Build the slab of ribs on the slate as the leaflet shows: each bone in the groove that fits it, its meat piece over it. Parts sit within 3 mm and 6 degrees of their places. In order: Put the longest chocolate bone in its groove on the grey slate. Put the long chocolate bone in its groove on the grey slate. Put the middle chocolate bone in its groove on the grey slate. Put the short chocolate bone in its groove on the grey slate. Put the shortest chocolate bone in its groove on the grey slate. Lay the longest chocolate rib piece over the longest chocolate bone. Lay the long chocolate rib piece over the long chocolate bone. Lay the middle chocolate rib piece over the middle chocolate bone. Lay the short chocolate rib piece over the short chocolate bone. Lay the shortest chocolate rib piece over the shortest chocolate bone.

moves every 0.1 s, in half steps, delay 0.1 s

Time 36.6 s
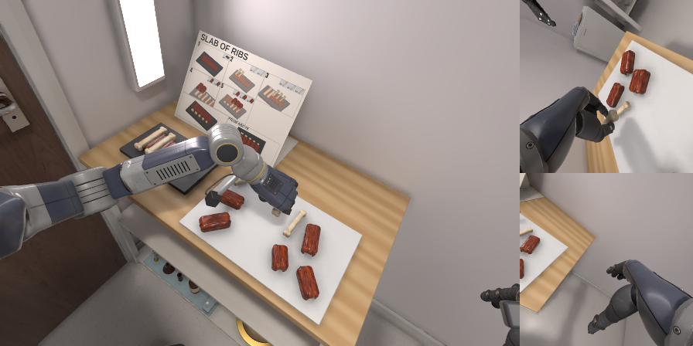C549 R596603271500600500556501583096t515488623i521606624m504606625r487607622l472604602e571604193 L529645349526591532418504556002t515465624i516440625m506456563r490458556l478458551e426627336

L402494557498500504500e440500497
L402494557e444500493
L403496555497500501500
L404498558
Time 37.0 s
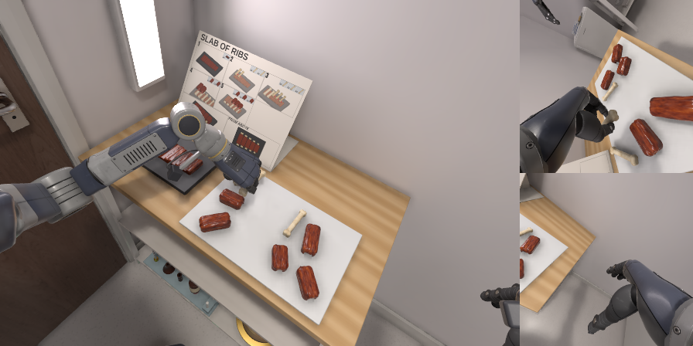C549 R596603271500600500556501583096t515488623i521606624m504606625r487607622l472604602e571604193 L508643362525592531418504557002t515465624i516440625m506456563r490458556l478458551e412629334

L404500558497500503500
L405500556
L405502556e460488497
L403504555499498502500e461486500
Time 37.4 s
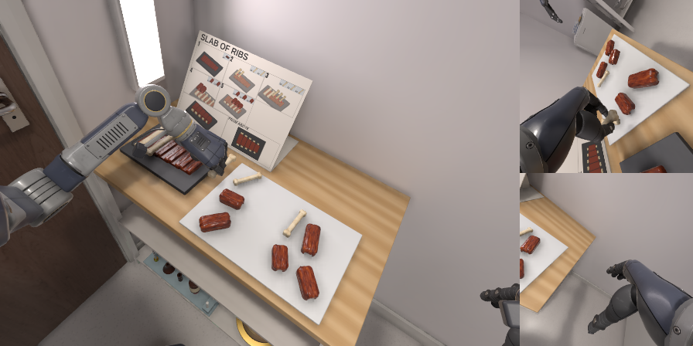C549 R596603271500600500556501583096t515488623i521606624m504606625r487607622l472604602e571604193 L484643376525592529418504556002t515465624i516440625m506456563r490458556l478458551e401628332

L403506555e466484502
L406510554499500502500
L406514554497500503500
L411518552
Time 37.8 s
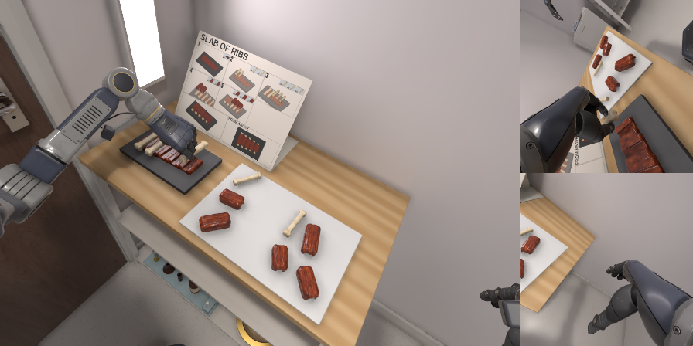C549 R596603271500600500556501583096t515488623i521606624m504606625r487607622l472604602e571604193 L463646389524593528417504556002t515465624i516440625m506456563r490458556l478458551e394624332

L420524547
L441528535
L468526517
L489518504
